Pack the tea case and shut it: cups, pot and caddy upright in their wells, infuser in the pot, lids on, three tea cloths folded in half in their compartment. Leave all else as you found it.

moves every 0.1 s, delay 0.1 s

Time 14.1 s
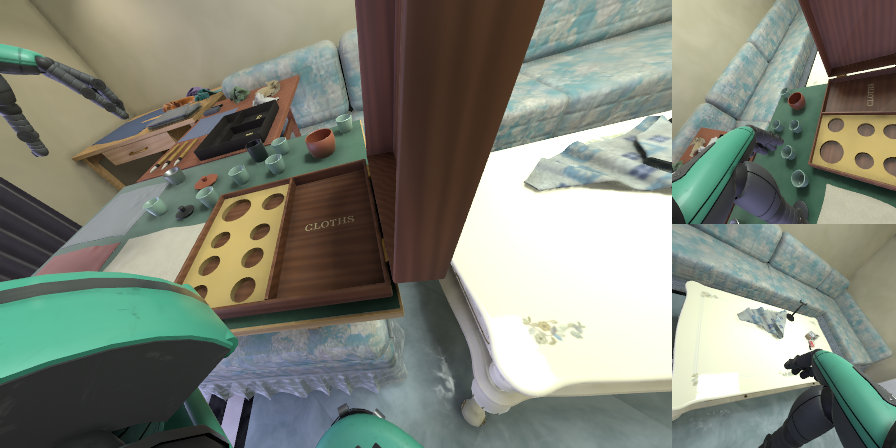C544 R585520240499600499561501579096t515488623i521606624m504606625r487607622l472604602e607527168 L393510336500600500429500429096t515512623i521394624m504394625r487393622l472396602e386493246 E541526

hold
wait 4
Lr500501500
Li501500500m501500500r500518501l500505503
Li502500500r500547490l503533506
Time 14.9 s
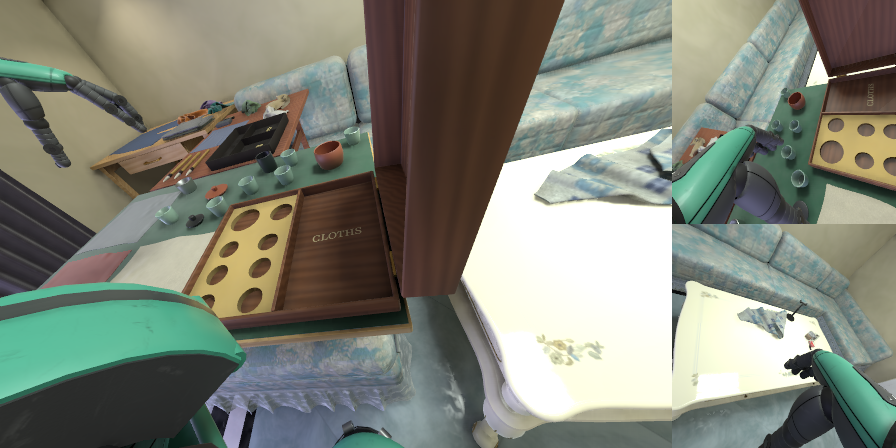C542 R585521239499600499562501578096t515488623i521606624m504606625r487607622l472604602e606528166 L395511337500600500428500431096t515512623i521394624m504394625r488394622l472396602e386493248 E542525

Li502500500m502500500r502563461l507560489
Lr503545449l507558460
Lr502520460l502531454
Lr501503483l501506469
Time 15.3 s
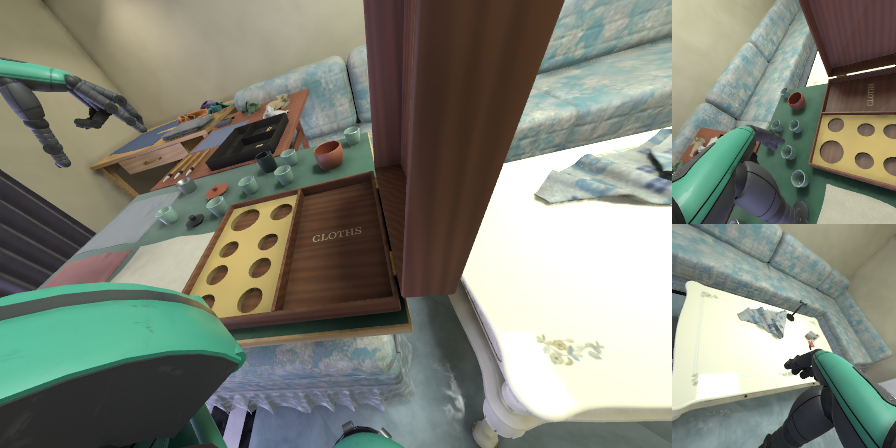C542 R585521239499600499562501578096t515488623i521606624m504606625r487607622l472604602e606528166 L395511337500600500428500431096t515512623i523394624m506394625r490459579l478461581e386493248 E542525

Ll500498490
Lr500499495l501499496
L503502503e497504504
L508505508t500499500i501501500m500501500e494509508
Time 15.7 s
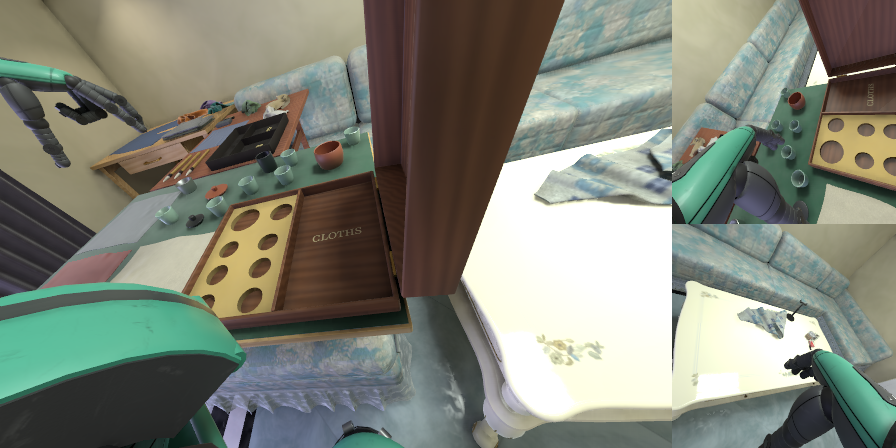C542 R585521239499600499562501578096t515488623i521606624m504606625r487607622l472604602e606528166 L395511338500600500428500431096t515512623i523394624m506394625r490460568l479461561e386493248 E542525

L513509513e492512512
L516511516t500498501i500502501m500502500e493514515
L521513520t500498501m500502500e493516520
L525516524t500497501i500503501m500502500e494518524
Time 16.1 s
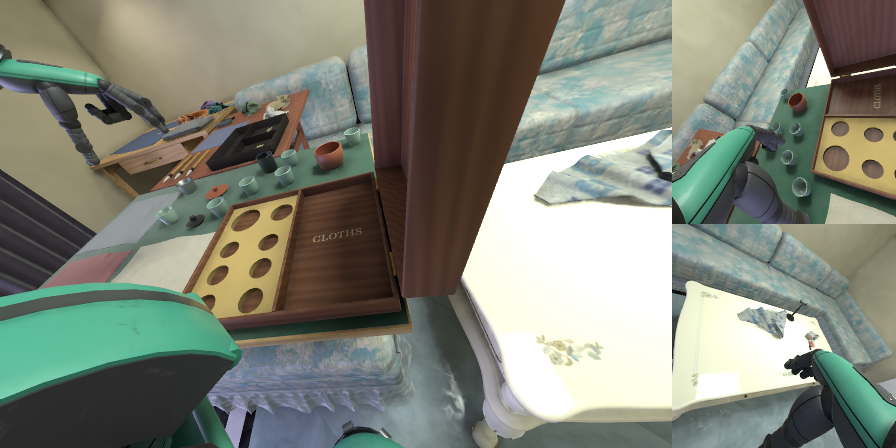C542 R585521239499600499562501578096t515488623i521606624m504606625r487607622l472604602e606528166 L401515344500600500428500431096t515511623i524396625m506395625r490460567l479461560e384498252 E542525

L526517526m500503500e497513524
L527518526
L528518526t500496501
L527518526t500490502i500504501m500504500r500500498l500500498
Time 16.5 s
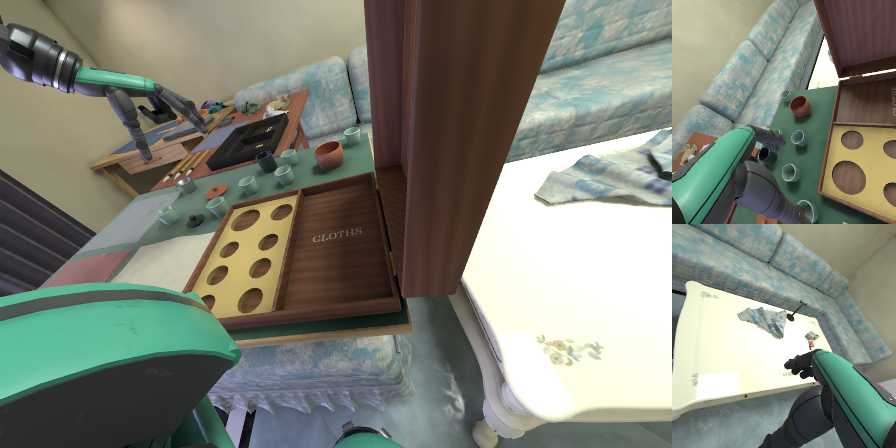C542 R585521239499600499562501578096t515488623i521606624m504606625r487607622l472604602e606528166 L412523355500600499428500431095t515508624i524399626m506398625r490460567l479461560e382504263 E542525

L527518526500499500500t500497500i500503500m500503500r500500499l500501500
L527519526t500492502i500505501m500505501r500500499l500500499
L527518526t500505499i500499499m500502500r500500501l500500501e508503524
L527518526t500502499i500502499m500503500e509504525
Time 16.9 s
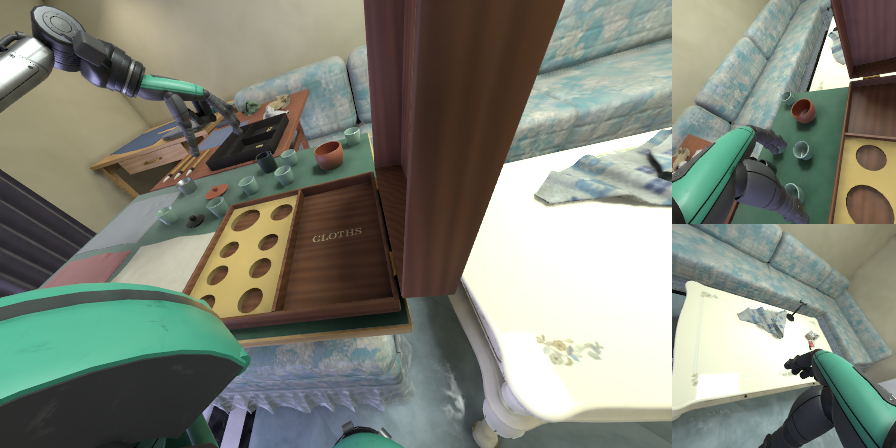C542 R585521239499600499562501578096t515488623i521606624m504606625r487607622l472604602e606528166 L424530366500600499428499430083t515500626i524403626m506403626r490460565l479461559e385505274 E542525

L526518525e510507525
L524517524t500499499i500503500m500502500e510509525
L521514521t500499500
L517510517t500492501i500505501m500505500r500500498l500500499
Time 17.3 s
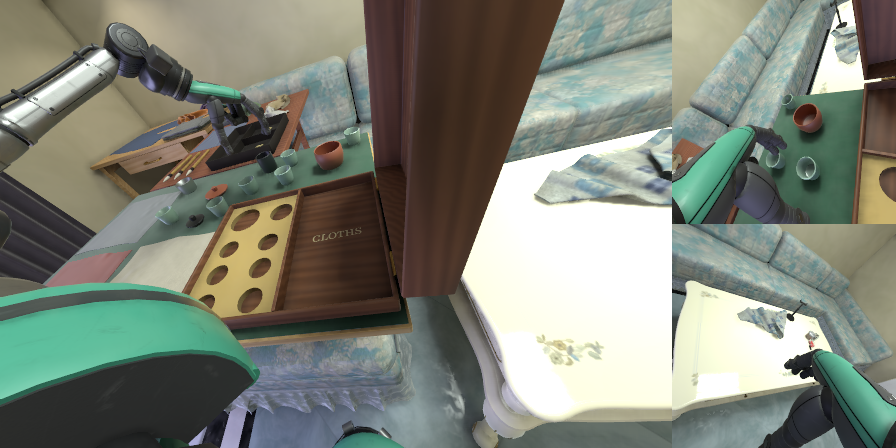C542 R585521239499600499562501578096t515488623i521606624m504606625r487607622l472604602e606528166 L435538377500600499428499430083t515503625i524405625m506405625r490460566l478461560e389508285 E542525

L513508512t500499500i500501500m501500500r500500499l501500500
L509505508t500494501i500503500m500503500l501500499
L504502504t500502499i500498499m500498500r500500501l500500501
L501500501i500498500
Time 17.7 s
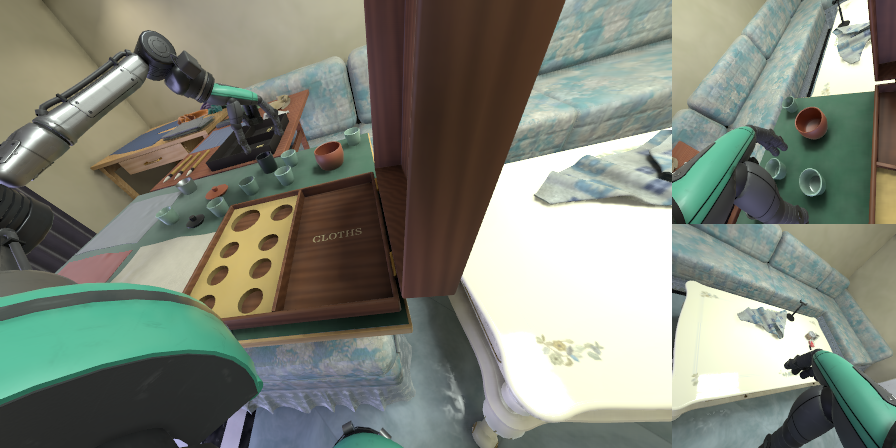C542 R585521239499600499562501578096t515488623i521606624m504606625r487607622l472604602e606528166 L440541382500600499428499430077t515499625i524407626m506407625r490460565l479461559e392511291 E542525

hold
hold
L501505501t500499500
L502510501t500498500i500502500m500502500
